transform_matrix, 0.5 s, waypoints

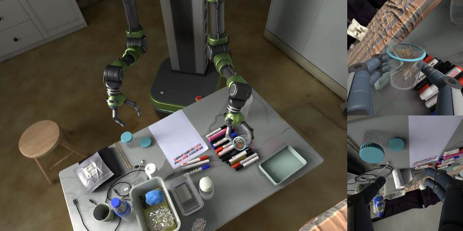R 592 -94 181, 30 57 -77, -69 68 24, 77, tips 0 -48 145, 12 47 147, -12 47 147. L 586 448 153, 66 47 -58, 9 -82 -57, 47, tips 0 32 144, 12 -32 146, -12 -33 146. Camera 1139 417 1176, -51 -25 -82, -29 95 -12
right matrix: -0.656 -0.694 0.297 0.592 -0.460 0.680 0.571 -0.094 -0.598 0.238 -0.765 0.181; gripper: 0.077; thumb: 0.000 -0.048 0.145; index: 0.012 0.047 0.147; middle: -0.012 0.047 0.147
left matrix: 0.745 0.088 0.661 0.586 -0.324 -0.819 0.474 0.448 0.583 -0.567 -0.581 0.153; gripper: 0.047; thumb: 0.000 0.032 0.144; index: 0.012 -0.032 0.146; middle: -0.012 -0.033 0.146

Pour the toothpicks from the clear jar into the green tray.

right matrix: -0.451 -0.881 0.145 0.602 -0.778 0.467 0.419 -0.075 -0.437 0.076 -0.896 0.147; gripper: 0.078; thumb: 0.000 -0.048 0.146
left matrix: 0.871 0.214 0.442 0.544 -0.218 -0.638 0.739 0.581 0.441 -0.740 -0.509 0.133; gripper: 0.032; thumb: 0.000 0.004 0.135; index: 0.012 -0.008 0.139; middle: -0.012 -0.009 0.139
